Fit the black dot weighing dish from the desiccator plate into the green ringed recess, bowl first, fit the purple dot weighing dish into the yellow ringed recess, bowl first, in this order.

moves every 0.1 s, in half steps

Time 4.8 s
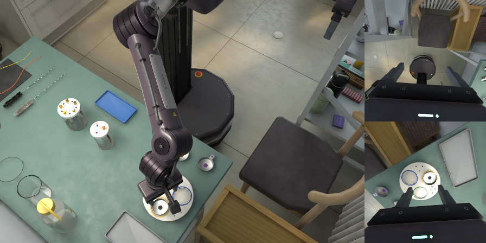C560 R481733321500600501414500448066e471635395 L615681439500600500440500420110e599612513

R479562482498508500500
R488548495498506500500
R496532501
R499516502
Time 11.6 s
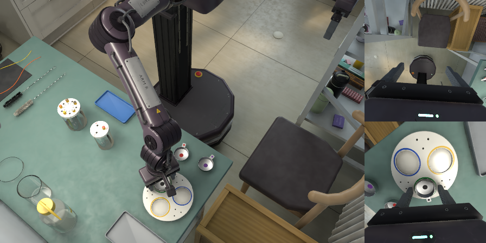C560 R480749338500600501413500451066e454644400 L615681439500600500440500420110e599612513

R501464506
R515454513496510499500
R534456521495520497500
R547470526493528498500
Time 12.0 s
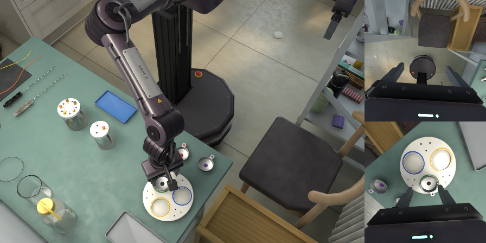C560 R484741340501600499409500458066e452639402 L615681439500600500440500420110e599612513

R555488530493532498500
R556498530493534498500e496510499
R554498526491534498500
R551498525491532498500
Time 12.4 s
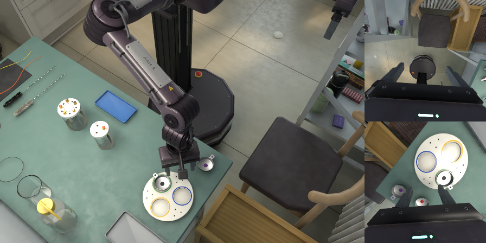C560 R496740345501600492402500482066e450640403 L616681439500600500440500420110e599612513

R552498527491532498500
R552500529491532498500
R552502527492532500500e511538485
R545508524494528499500e522522482
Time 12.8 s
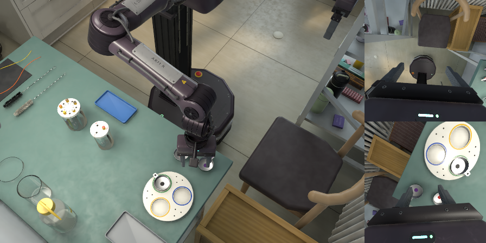C560 R508740350499599485400500507066e451647400 L615681439500600500440500420110e599612513

R539512524496520499500e533500482
R529512518496512499500e534482486
R520512514498506500500e530480489
R510506508
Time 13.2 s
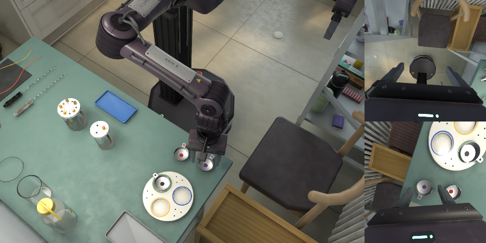C560 R515744353497599483402500518066e457646397 L616681439500600500440500420110e599612513

R501500506
hold
hold
hold
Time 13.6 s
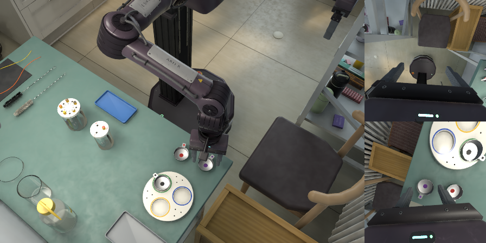C560 R515744353497599483402500518066e458645397 L615681439500600500440500420110e599612513

hold
hold
hold
R496498501
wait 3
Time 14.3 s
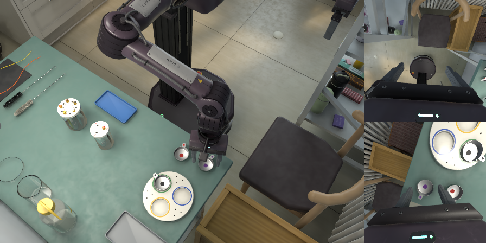C560 R515744353497599483402500518066e458645397 L615681439500600500440500420110e599612513

R499506504
R501514504
R499516502
R499516502
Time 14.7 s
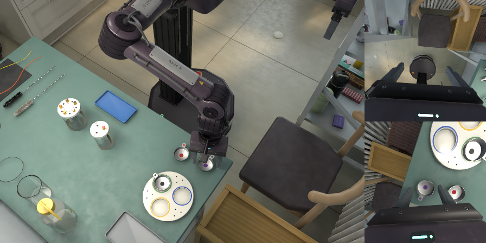C560 R515747353497599483402500518066e459645396 L615681439500600500440500420110e599612513

R499514502
R499508504498500500500
R499502504
hold
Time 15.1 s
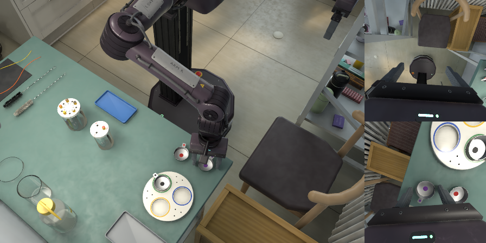C560 R516750353497598483402500518066e460645396 L615681439500600500440500420110e599612513

hold
R497496503500500500481
hold
hold
R499498504
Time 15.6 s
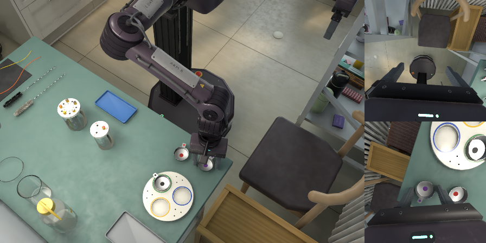C560 R515750353497598483402500518053e460645396 L615681439500600500440500420110e599612513

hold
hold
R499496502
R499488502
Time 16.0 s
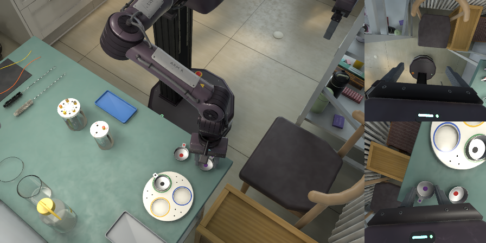C560 R516749353497598483402500518049e460645396 L615681439500600500440500420110e599612513

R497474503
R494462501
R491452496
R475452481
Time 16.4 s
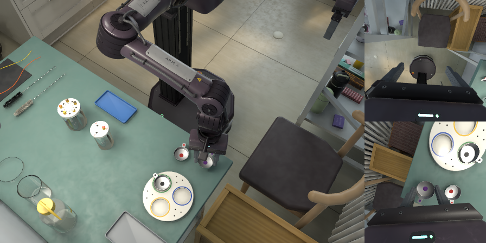C560 R514741352497598483402500518049e457646398 L615681439500600500440500420110e599612513

R457460465
R443478452e485500508
R433492442e490486509
R428496439e495488505
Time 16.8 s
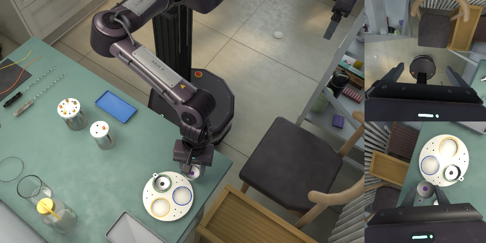C560 R502737340497599483402500518049e452647400 L615681439500600500440500420110e599612513

R428496441e502496500
R430496441e505500497
R433498442e511504493
R438502447e520500489
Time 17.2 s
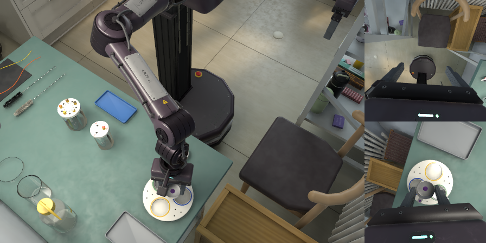C560 R487738326497599483402500518049e453647399 L615681439500600500440500420110e599612513

R446506455e522500489
R461514468
R473524482
R484522492
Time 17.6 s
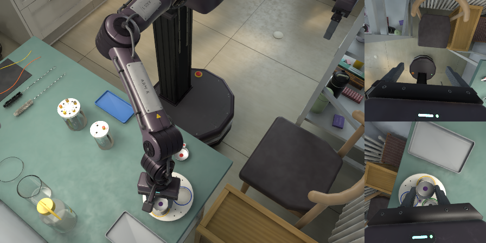C560 R479742318497599483402500518049e457647397 L615681439500600500440500420110e599612513

R492516500
R497508503
R499500504
hold
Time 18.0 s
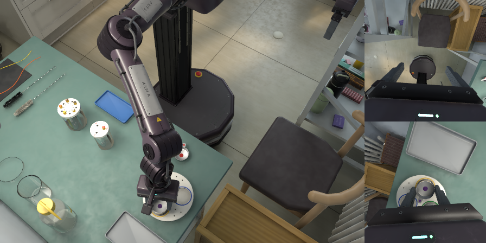C560 R479744318497598483402500518049e458648396 L615681439500600500440500420110e599612513

hold
hold
R498496507500500498500
R497500505
R497508505
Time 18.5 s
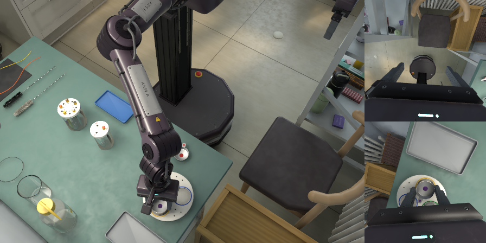C560 R479745318498598483402501518049e458648397 L615681439500600500440500420110e599612513

R497510505
R497510505
R499508504
R499506506
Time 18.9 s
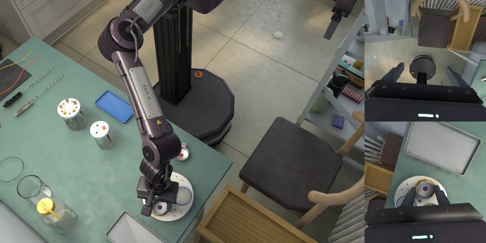C560 R478748318497598483402501518049e459649396 L615681439500600500440500420110e599612513

R499504506
R499502504
R497500505
R497500505
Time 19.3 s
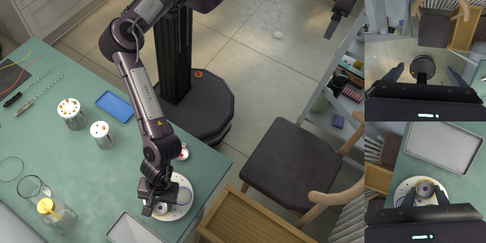C560 R479749318498598483402501518049e459649396 L616681439500600500440500420110e599612513

hold
hold
R499498504
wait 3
R499498504500500500517
hold
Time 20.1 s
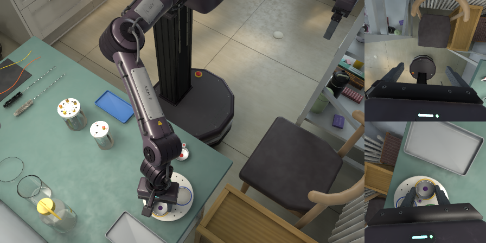C560 R479749318497598483402501518049e460649396 L615681439500600500440500420110e599612513

hold
hold
hold
hold
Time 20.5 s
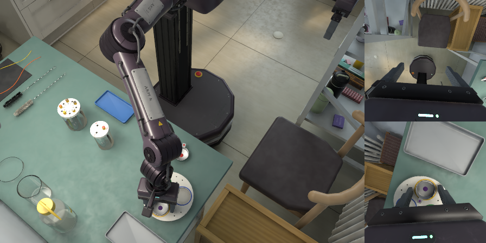C560 R479749318497599483402501518066e460649396 L615681439500600500440500420110e599612513

R498490507
R498480507
R498466507
R498452507
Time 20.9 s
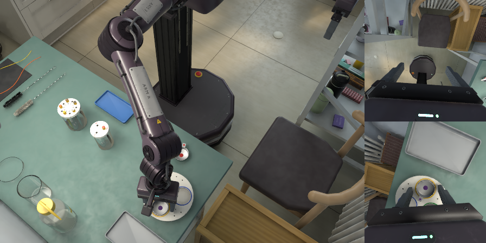C560 R479745318497598483402501518066e458648396 L615681439500600500440500420110e599612513

R497440511
R497436521
R499436529
R500442533499500502500e475492516
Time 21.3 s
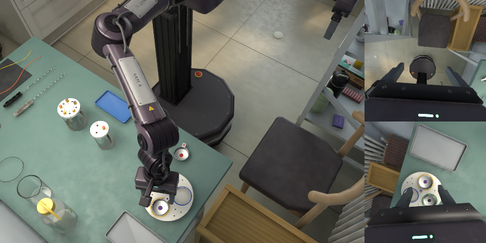C560 R479733320498598483402501518066e452648400 L615681439500600500440500420110e599612513

R501448537e483470516
R498458533e491460514
R498472525e496474509
R499486515e500490502
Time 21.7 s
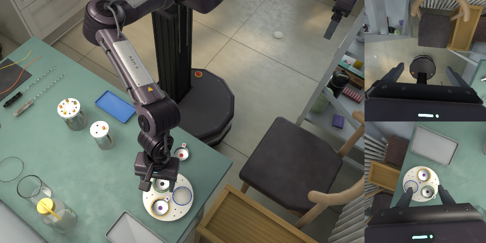C560 R479724326496598482402500518066e449641404 L616681439500600500440500420110e599612513

R498496509e503498497
hold
R499498504
hold
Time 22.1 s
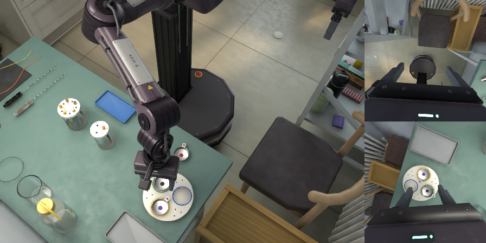C560 R479724326497598482402500518066e448640404 L615681438500600500440500420110e599612513

hold
hold
R499498506
hold
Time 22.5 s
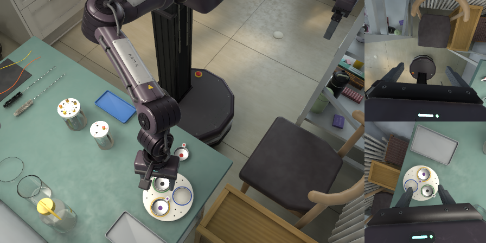C560 R479724327497598482402500518066e448640404 L615681439500600500440500420110e599612513

R499498506
hold
hold
hold
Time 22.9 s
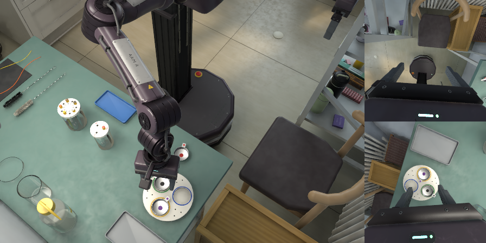C560 R479724327497598482402500518066e448640404 L615681439500600500440500420110e599612513

done
